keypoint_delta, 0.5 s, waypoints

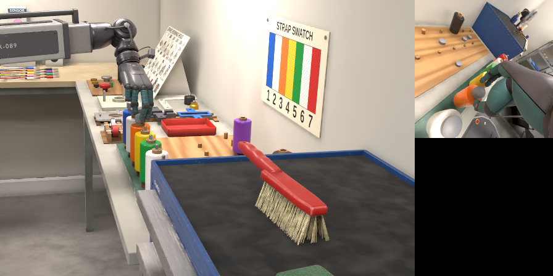R -167 417 1622, -4 100 -2, 51 0 -86, 43, tips 15 18 122, 24 76 123, 6 76 122, -8 28 70, -17 30 61. Base. Camera 589, 1 28 96, 100 -4 0

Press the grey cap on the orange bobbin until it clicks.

R477488526507501507511501499t500499500i500502500m501502500r499503508l500502506
